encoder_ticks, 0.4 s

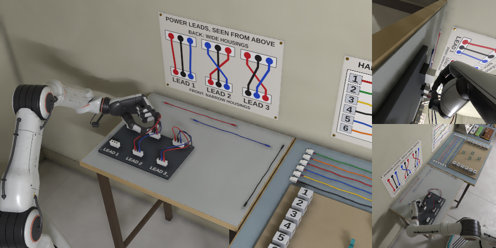R joints -43 46 87 -109 94 28, 667 205 834, 12 -93 -35, 99 11 5, 0, tips 21 56 155, 27 75 158, 9 64 88, -14 61 79, -31 60 72. Torso joints 380. Base. Camera -66 -1007 2030, 45 62 -64, 78 -62 -6
1554,2567,3033,810,3117,2367,0,21,56,155,27,75,158,9,64,88,-14,61,79,-31,60,72,380,0,0,2048

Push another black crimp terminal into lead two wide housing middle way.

1554,2572,3038,808,3117,2374,0,29,80,141,32,52,142,9,64,88,-14,62,79,-31,60,72,379,0,0,2048
